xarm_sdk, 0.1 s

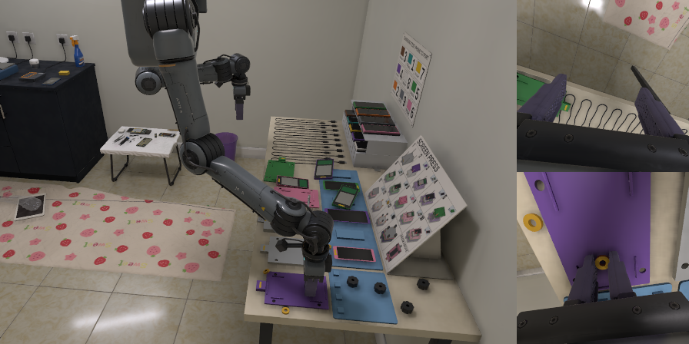R 390 -517 20, 1 0 -100, 18 98 0, 19. L 239 311 195, 0 0 -100, 0 100 0, 94. Base. Camera 152 -1236 828, 10 85 -52, 99 -10 3
right.set_servo_cartesian([390.3, -517.1, 19.5, -180.0, 0.4, 169.8])
right.set_gripper_position(172)
left.set_servo_cartesian([239.0, 310.8, 194.7, -180.0, 0.0, -180.0])
left.set_gripper_position(850)
base.move(0.0, 0.0, 0.0)

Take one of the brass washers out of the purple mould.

right.set_servo_cartesian([393.4, -515.2, 29.9, -180.0, 0.3, 169.8])
right.set_gripper_position(96)
base.move(-0.1, -0.2, 0.0)
